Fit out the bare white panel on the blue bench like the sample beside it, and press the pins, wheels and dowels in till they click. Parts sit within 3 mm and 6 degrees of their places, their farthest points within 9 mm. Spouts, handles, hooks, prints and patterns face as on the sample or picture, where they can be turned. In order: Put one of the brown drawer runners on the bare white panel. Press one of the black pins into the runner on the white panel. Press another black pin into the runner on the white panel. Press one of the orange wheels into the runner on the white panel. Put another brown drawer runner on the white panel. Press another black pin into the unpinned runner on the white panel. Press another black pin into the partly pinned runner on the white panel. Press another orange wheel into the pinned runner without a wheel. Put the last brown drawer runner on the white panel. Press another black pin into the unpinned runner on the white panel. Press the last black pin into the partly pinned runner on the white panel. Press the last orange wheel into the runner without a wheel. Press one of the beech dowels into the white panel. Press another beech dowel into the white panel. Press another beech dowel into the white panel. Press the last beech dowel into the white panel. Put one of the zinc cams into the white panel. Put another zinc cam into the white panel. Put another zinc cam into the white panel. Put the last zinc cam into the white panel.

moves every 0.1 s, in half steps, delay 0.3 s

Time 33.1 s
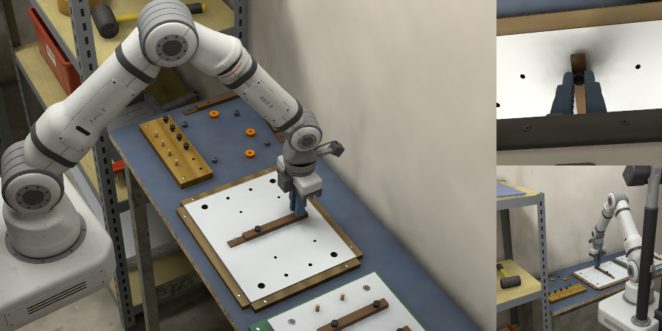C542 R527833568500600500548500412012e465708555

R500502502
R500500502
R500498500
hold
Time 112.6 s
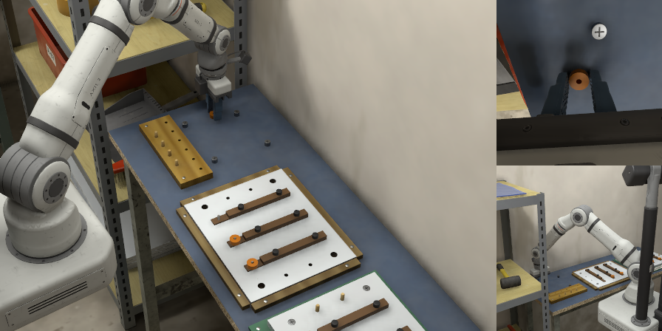C542 R480841664500600500548500412022e441720607

hold
R500484500
R500466498
R499442484
R500434462
R505446426
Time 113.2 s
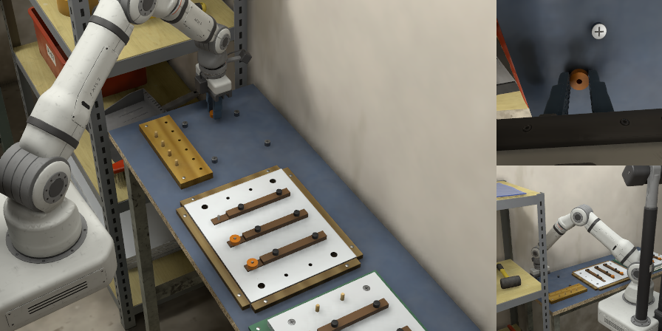C542 R480839664500600500548500412022e441720607

R505470394
R506490374
R508496365
R508498361
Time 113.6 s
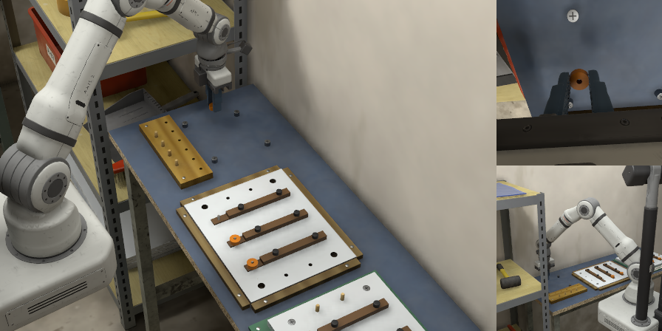C542 R480829654500600500548500412022e438710599

R508498361500500500500
R508500361
R508500361
R508500361
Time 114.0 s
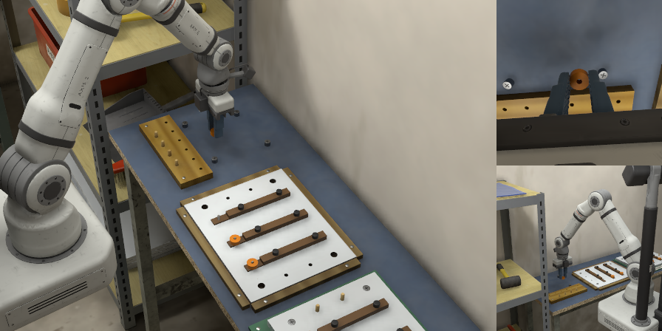C542 R482828627500600500548500412022e438700585

R508500361
R508500361
R508502365
R506508380
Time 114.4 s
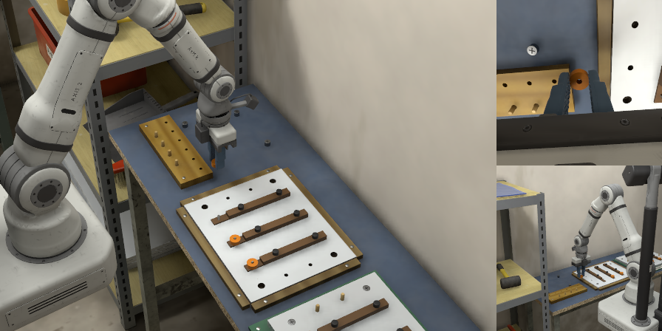C542 R483828599500600501548501412022e438693571

R507512400
R505512434
R504508466
R501504488
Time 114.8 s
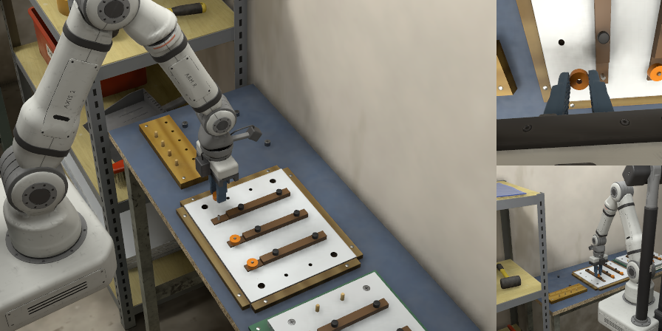C542 R484829573500600501548501412022e439690558

hold
hold
hold
R500508502
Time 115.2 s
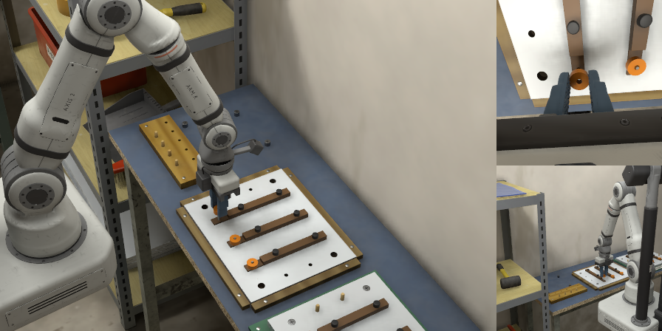C542 R484830566500600500548500412022e441690554

R498514504
R498518502
R500516502
R500516500
R500514500
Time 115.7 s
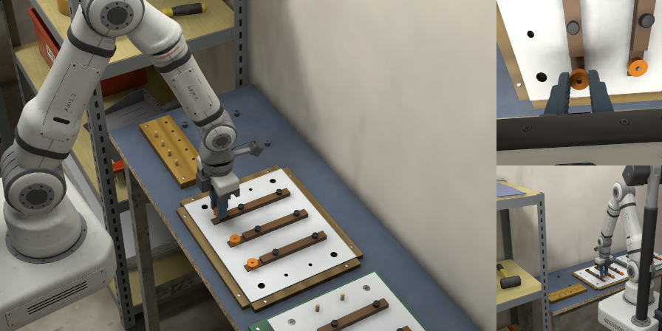C542 R484832566500600500548500412022e442691554

R500508500
hold
hold
R500506500
